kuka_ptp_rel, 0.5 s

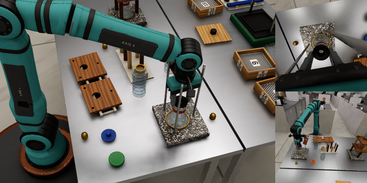R joints 38 0 110 0 70 -113, 516 -357 148, 0 0 -100, -96 26 0, 53. Base. Camera -37 -847 1008, 39 54 -75, 81 -59 0

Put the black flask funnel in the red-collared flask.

PTP_REL {A1 -0.07, A2 0.24, A3 0.90, A4 0.00, A5 -1.14, A6 0.07}
GRIP(40.2)
